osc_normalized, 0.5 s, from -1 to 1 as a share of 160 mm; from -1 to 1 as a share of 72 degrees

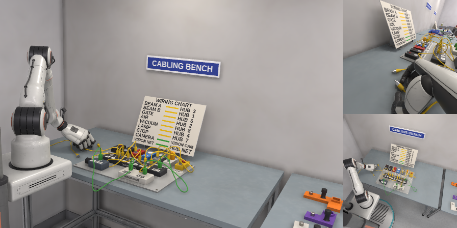R 624 249 -1, 49 16 -86, 31 -95 0, 14, tips 25 41 155, 24 92 157, 9 61 105, -14 57 94, -30 56 85. Base. Camera -796 -1127 671, 85 48 -22, 50 -87 6

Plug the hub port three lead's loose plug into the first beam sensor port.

[0.000, 0.000, 0.000, 0.000, 0.000, 0.000, 0.93, -0.001, 0.032, -0.002, 0.002, -0.050, 0.004, 0.000, 0.000, 0.000, 0.000, 0.000, 0.000, 0.000, 0.000, 0.000, 0.000, 0.000, 0.000]
